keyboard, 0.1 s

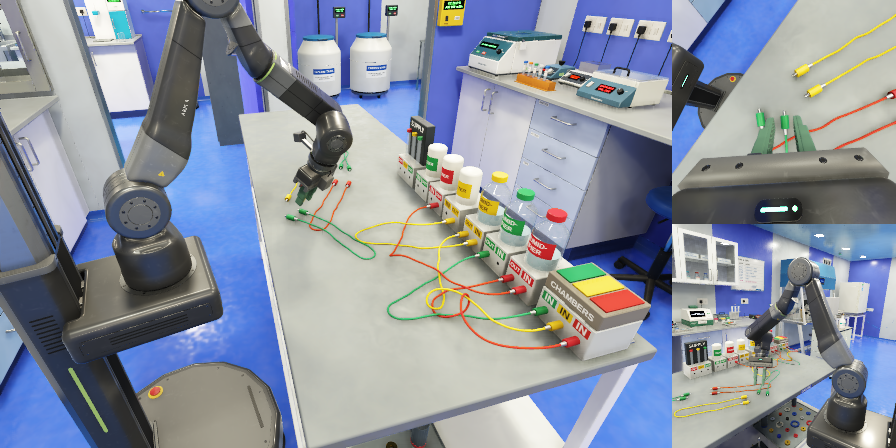R -94 494 926, -38 88 27, 58 0 81, 26. Base. Camera 547, -1 53 85, 100 2 0

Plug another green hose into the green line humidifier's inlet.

> f9
